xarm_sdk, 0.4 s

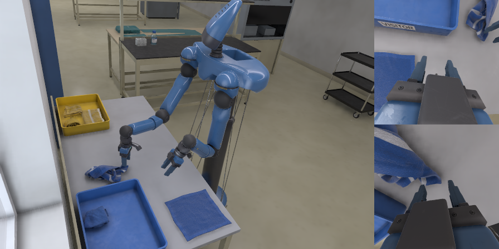R 595 24 883, 1 2 -100, -58 -82 -2, 57. L 448 291 989, 53 -9 -85, -10 -99 5, 50. Base. Camera 971 1325 2045, -44 -72 -54, -88 45 11
right.set_servo_cartesian([595.1, 24.1, 883.1, -178.9, 0.0, -35.2])
right.set_gripper_position(511)
left.set_servo_cartesian([447.8, 291.2, 989.5, 176.8, -32.1, -3.9])
left.set_gripper_position(448)
base.move(0.0, 0.0, 0.0)

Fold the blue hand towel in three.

right.set_servo_cartesian([594.6, 24.0, 875.7, -178.6, -0.1, -35.2])
left.set_servo_cartesian([447.7, 291.4, 989.5, 176.8, -32.1, -3.9])
